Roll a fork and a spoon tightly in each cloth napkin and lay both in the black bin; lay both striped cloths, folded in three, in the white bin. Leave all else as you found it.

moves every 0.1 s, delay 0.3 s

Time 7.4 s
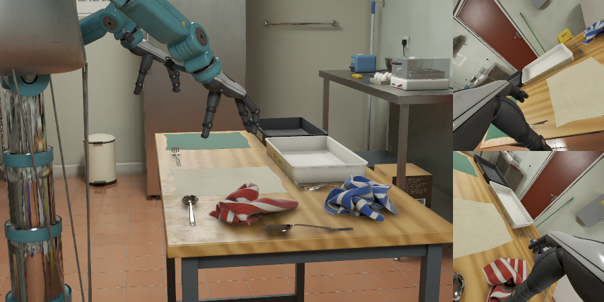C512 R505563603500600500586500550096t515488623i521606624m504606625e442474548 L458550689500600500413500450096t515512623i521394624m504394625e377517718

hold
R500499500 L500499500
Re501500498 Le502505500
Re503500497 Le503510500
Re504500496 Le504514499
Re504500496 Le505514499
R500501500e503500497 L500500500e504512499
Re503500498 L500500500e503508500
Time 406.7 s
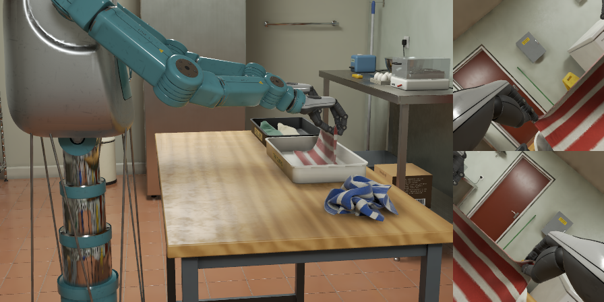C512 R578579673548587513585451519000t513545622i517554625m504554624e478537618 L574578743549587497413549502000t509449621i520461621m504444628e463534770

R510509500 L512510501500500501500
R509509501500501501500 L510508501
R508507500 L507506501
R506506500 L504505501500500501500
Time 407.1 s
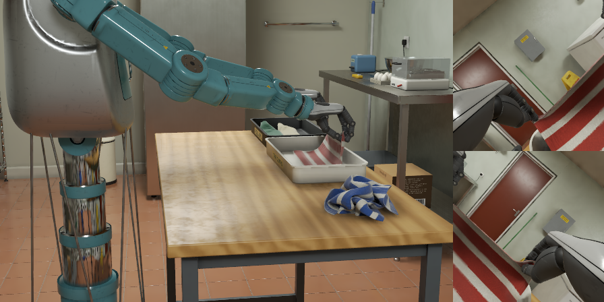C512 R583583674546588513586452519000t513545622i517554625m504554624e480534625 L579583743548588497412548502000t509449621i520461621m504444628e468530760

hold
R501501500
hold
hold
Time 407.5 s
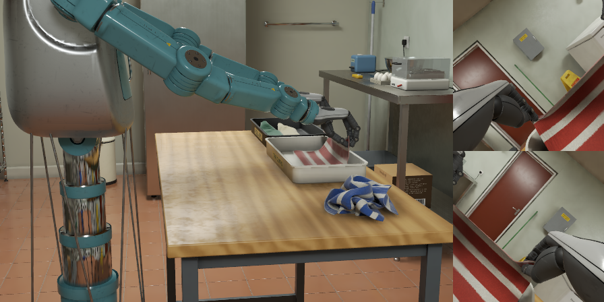C512 R586585674546588513586452518000t513545622i517554625m504554624e481533631 L582585743547588497412547502000t509449621i520461621m504444628e473524750

hold
hold
R500503500e499504502 L500503500e499504502
R500509500e495516506 L499510500e497515506
R500516500500500501500e492526509 L500517501e495526509
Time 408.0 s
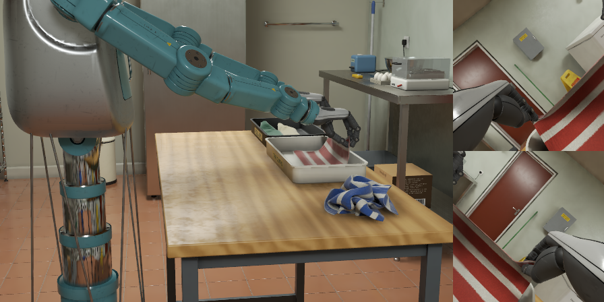C512 R586585674546588513586452518000t513545622i517554625m504554624e481533631 L582585743547588497412547502000t509449621i520461621m504444628e473524750

R500516500e492528509 L501516501e495529508
R501509500e493521509 L501509501e496521504
Re495510507 Le497510501
hold
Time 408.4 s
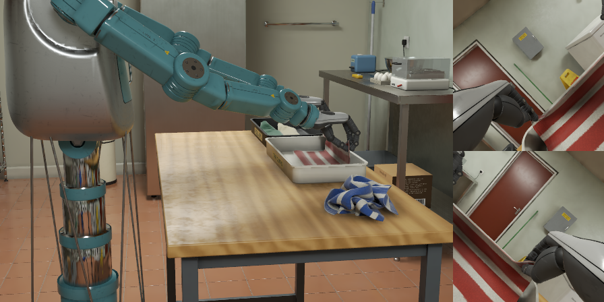C512 R585590674545588513586453518000t513545622i517554625m504554624e479541634 L581590743547588497412547502000t509449621i520461621m504444628e471533752

R500500499
hold
hold
R496502499 L496503499
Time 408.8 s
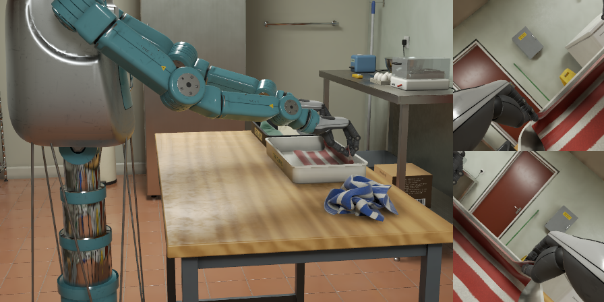C512 R586591674545588513586453518000t513545622i517554625m504554624e478544636 L581591743547588497412547502000t509449621i520461621m504444628e470535753

R492504499500500501500 L493505499500500501500
R491506499500500502500 L491507500500500502500
R492506499499500502500 L492506500500500502500
R491506499 L491507500500500502500
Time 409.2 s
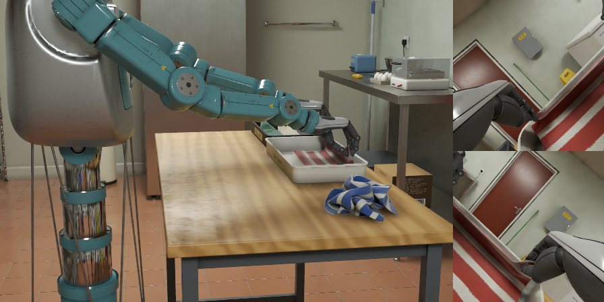C512 R585592674545588513586453518000t513545622i517554625m504554624e476546635 L580592743547588497412547502000t509449621i520461621m504444628e469538754

R491506499500500502500 L491506500
R491506499500500502500 L491507500500500502500
R491506499 L492506499500501502500
R491506499500500502500 L492506499500501502500
